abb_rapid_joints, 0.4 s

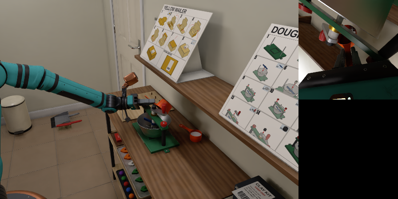R joints -20 10 116 -129 54 97, 858 140 163, 94 -33 7, 29 67 -68, 20. Base. Camera 557 -900 722, 23 86 -45, 96 -27 -2
MoveAbsJ [-20.1,10.4,115.5,-128.5,54.5,97.4], vmax, fine, tool0;
g_MoveTo 19.6;
Set_base [0.0,0.0,0.0];

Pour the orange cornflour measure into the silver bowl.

MoveAbsJ [-20.1,10.5,115.6,-129.0,55.2,98.1], vmax, fine, tool0;
g_MoveTo 0.1;
